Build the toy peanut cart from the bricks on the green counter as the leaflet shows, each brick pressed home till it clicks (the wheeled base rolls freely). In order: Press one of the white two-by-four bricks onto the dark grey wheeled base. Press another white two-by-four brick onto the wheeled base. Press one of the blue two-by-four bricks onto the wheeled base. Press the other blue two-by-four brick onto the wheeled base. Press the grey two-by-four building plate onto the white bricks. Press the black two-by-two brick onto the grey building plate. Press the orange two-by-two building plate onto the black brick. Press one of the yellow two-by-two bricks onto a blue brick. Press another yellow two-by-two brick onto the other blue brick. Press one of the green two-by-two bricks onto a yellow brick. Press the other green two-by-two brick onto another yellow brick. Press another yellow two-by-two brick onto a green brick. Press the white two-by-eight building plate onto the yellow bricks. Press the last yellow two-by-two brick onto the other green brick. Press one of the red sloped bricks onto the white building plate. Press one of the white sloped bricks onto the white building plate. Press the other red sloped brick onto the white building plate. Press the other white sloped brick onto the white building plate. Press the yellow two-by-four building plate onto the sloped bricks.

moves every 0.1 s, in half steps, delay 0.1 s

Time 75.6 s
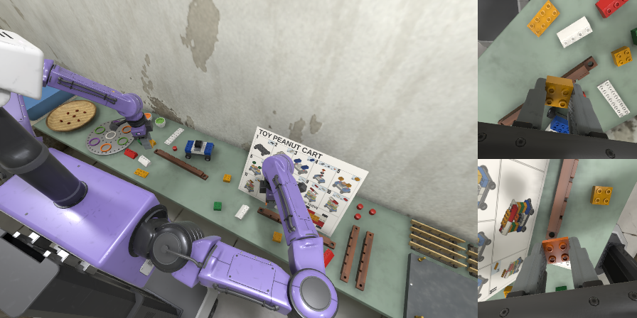C552 R527692350500600500494500400031e537629267 L399688415501600500487500599031e335583393

R388498616503504501500 L439530532501536502500
R390500617503506501500 L469524516501518502500
R392500616e471458658
R390500617503504501500e457472654 L496504501
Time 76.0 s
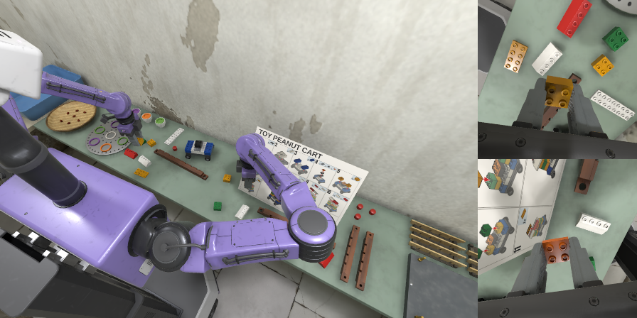C552 R508692371500600499492499400031e539617295 L386693422501600500514500599031e323591393

R388498616503504501500e444484648
R388496616502504499500e430484642
R388496617503504501500e419492633
R391498619503504501500e409500623
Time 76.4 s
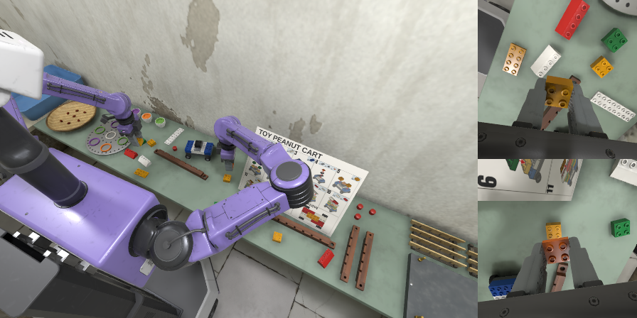C552 R489692391500600499489499401031e530613323 L386693422500600500515500599031e323591393

R391500619503504501500e400510614
R390502617e389518607
R390508615e380528597
R395518611504502501500e377540583
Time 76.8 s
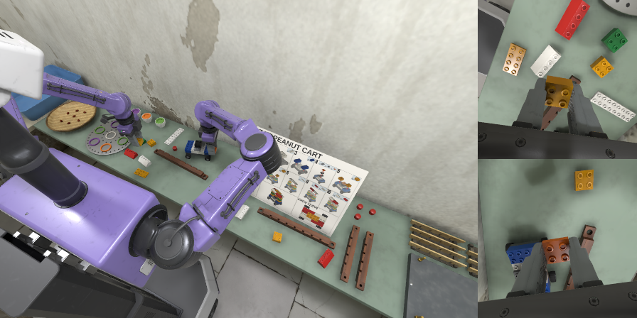C552 R469692412500600499487499401031e513614344 L386693422500600500515500599031e323591393

R408532599504504501500e378550571
R436542569e410550546
R468544538e447540525
R490532516
